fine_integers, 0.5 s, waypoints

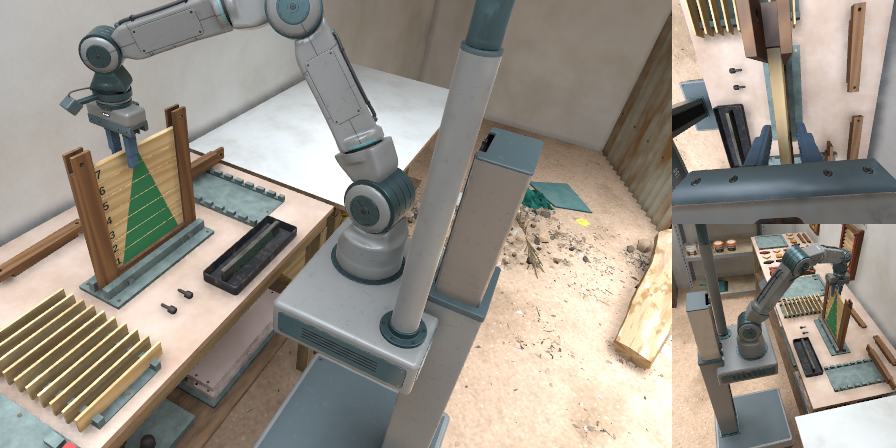R 570 162 298, 0 0 -100, 100 -1 0, 31. Base. Camera -167 770 827, 30 -74 -60, -89 -45 10
57046,16242,29813,-22327,-22094,52,3111,0,0,0

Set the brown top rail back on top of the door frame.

57270,15794,33313,-22343,-22104,103,3216,-13,-1,0
